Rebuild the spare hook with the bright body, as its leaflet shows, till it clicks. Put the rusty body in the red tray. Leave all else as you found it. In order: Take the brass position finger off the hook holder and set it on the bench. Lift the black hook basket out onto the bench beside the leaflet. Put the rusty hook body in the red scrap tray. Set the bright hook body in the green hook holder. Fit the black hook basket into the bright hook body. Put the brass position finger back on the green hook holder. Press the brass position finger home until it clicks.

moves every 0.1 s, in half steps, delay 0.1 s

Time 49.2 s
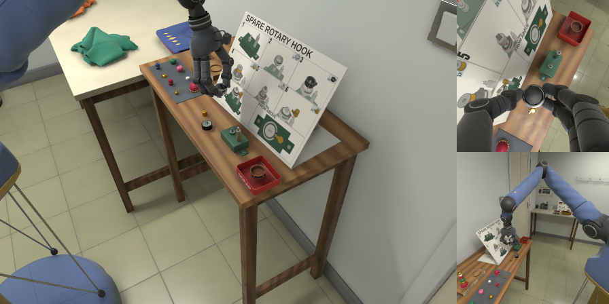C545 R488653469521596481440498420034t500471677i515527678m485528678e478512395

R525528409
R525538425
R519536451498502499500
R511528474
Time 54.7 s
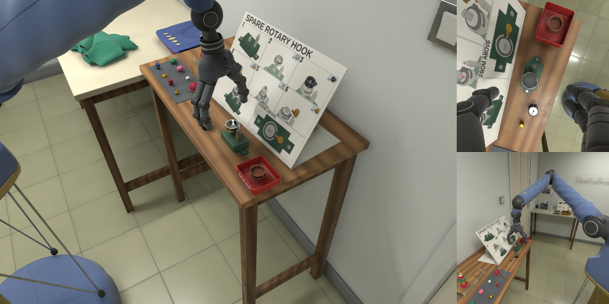C545 R490658451509599491427500432125t500424677i515571678m485572678e482522362

R467504528505510507500t500507500i500488500m500489500
R464506531507512508500t500508500i500488500m500489500
R465508529509512509500t500508500i500488500m500488500
R467514528510512507500t500509500i500488498m500488500
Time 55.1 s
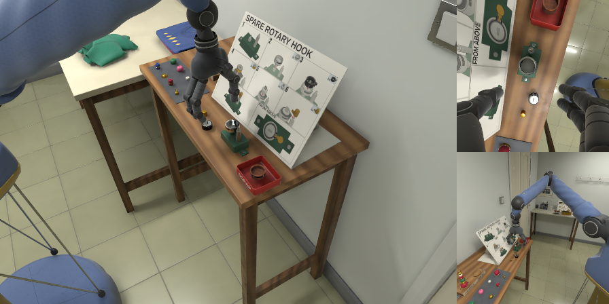C545 R483659457504600493422499437103t500433677i515557678m485558678e485526364

R471522525508510506500t500509499i500488492m500488494
R476528519506508505500t500509499i500488486m500488488
R481534515t500509500i500488485m500488483
R486538509t500510497i500489490m500489488
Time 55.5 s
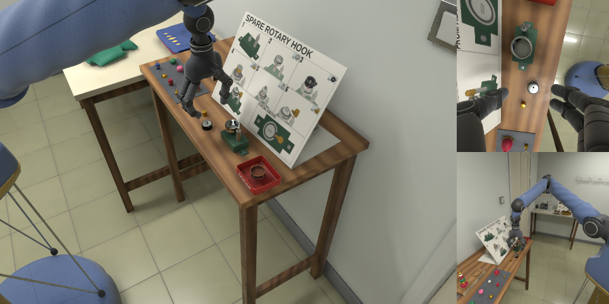C545 R477664463499600498418498443075t500444676i515540670m485541672e488532365

R491536504t500512491i500497496m500491494
R495530502t500512486i500498498m500497498e510518512
R496524498t500513486i500497500m500497500e507514508
R498516499t500510491m500498500e507516504
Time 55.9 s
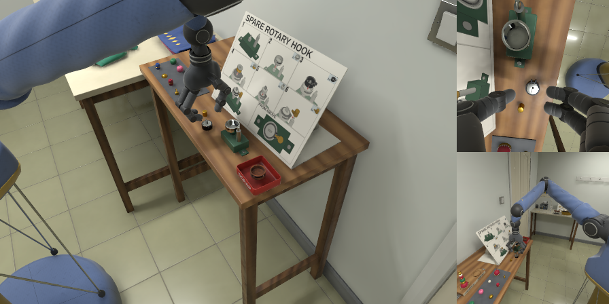C545 R476672464498600499417498444050t500459668i515532660m485530660e491536369

R498510499t500507497i500499500m500499500
R498504499500500500500t500499503i500496498m500495498
Rt500494503i500499500m500499500
Rt500500498
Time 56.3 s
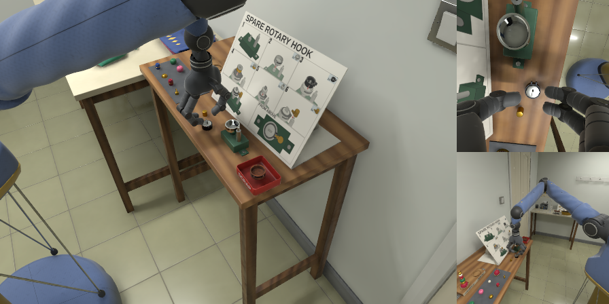C545 R476676464498600499417498444038t500468660i515528660m485528660e491538370

R496498498m500502501
hold
Rt500503500
R498498499t500503500
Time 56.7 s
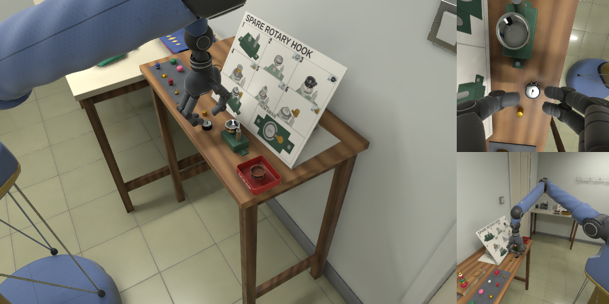C545 R476676464498600499417498444038t500468658i515528660m485528660e492538370

R498506499
R498514499
R498520499
R500520500
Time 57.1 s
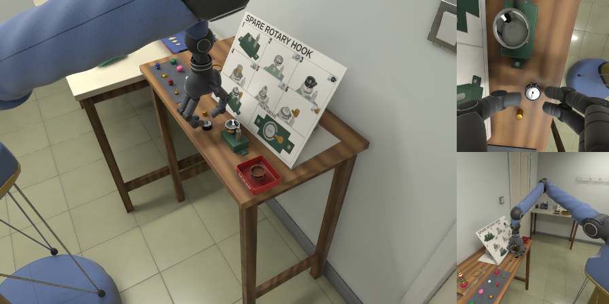C545 R476678464498600499417497444035t500470659i515528660m485528660e492539371

R498516499
R497512501
R496506500
hold
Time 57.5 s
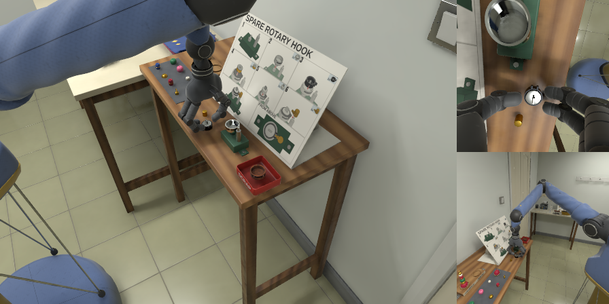C545 R476682464498600498417497444035t500470659i515528660m485528660e493541372

hold
R498496499
Rt500504500i500496500m500495500
Ri500495500
Rt500504500i500495500m500495500
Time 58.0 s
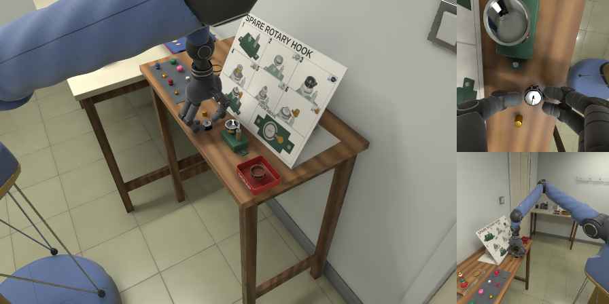C545 R476682464498600499417498444031t500472659i515526660m485526660e493541372

Rt500503500i500495500m500495500
Rt500503500i500495500m500495500
Rt500503500i500495500m500495500
Rt500498500i500498500m500500499
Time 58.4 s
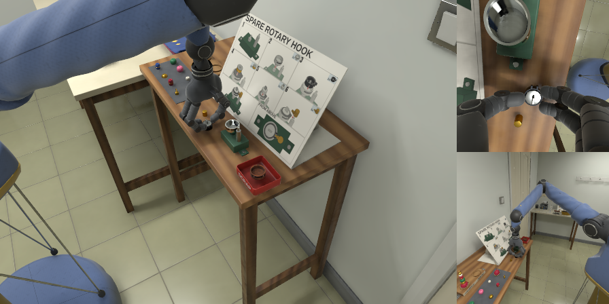C545 R476682464498600499417498444024t500475659i515521661m485521661e493541372

Rt500501498i500498498m500498498
Rt500503498i500498498m500497498
Rt500502499i500499499m500498499
Rt500503499m500497499
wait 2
R498486499
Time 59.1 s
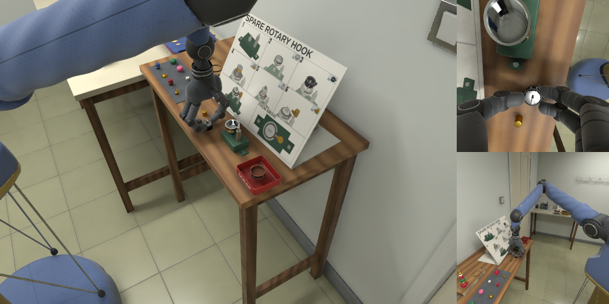C545 R476682464498600499417498444024t500475659i515520660m485521660e493541372

R498470499i500498499
R498446499
R499428497
R508418489
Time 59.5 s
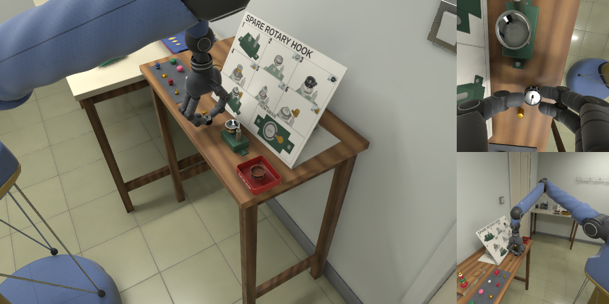C545 R476675464498600499417498444024t500475659i515520660m485521660e492539370

R523422478500502500500t500504498
R546450459
R564480446498504499500
R568500443498504499500e486498454
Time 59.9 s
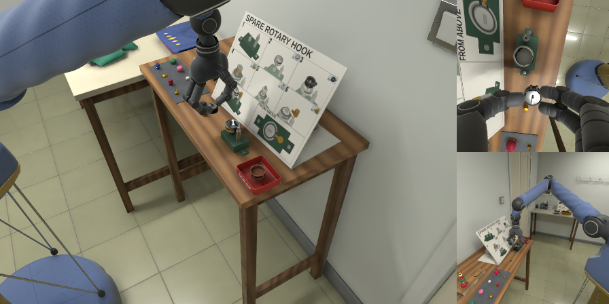C545 R484662458498600500417498445024t500475659i515520660m485521660e487533360

R557504451498504499500
R540504462
R526502475498502499500
hold
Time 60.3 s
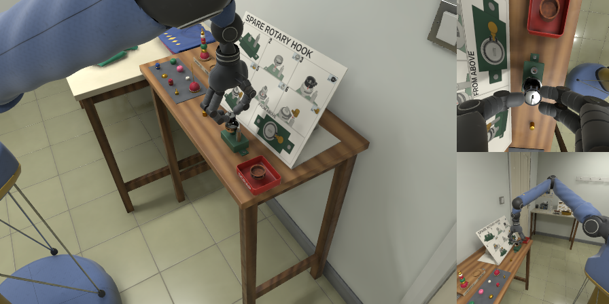C545 R495663449498600499415498447024t500475659i515520660m485521660e484532351

R503498495
hold
R496496498
hold
hold
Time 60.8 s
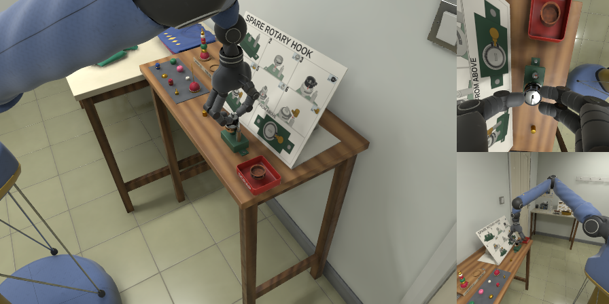C545 R496664448498600498415497447024t500475659i515520660m485521660e484531351

R497496501
hold
hold
hold
R496504498500502500500
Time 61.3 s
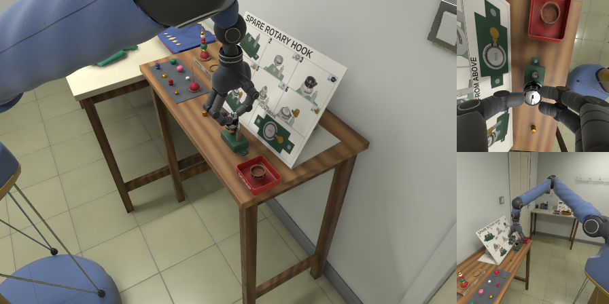C545 R496664449498600498415497447024t500475659i515520660m485521660e484531351

R495508497
R495510497
R496510500
R496510500
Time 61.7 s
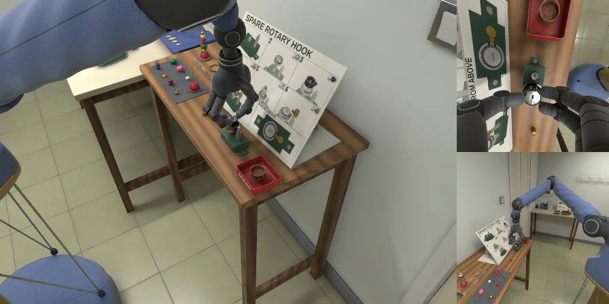C545 R496666448498600498415497448024t500475659i515520660m485521660e485533351

R496510498
R498508499
R498506499
R498502499
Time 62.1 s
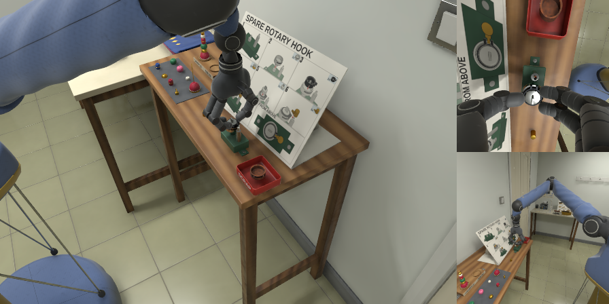C545 R496669448498600498415497448024t500475659i515520660m485521660e486534352

hold
R496498498
hold
Rt500503499
Rt500501500i500499500m500499500
Rt500499500i500501500m500501500
Rt500498500i500503500m500502500
Rt500496500i500504500m500504500
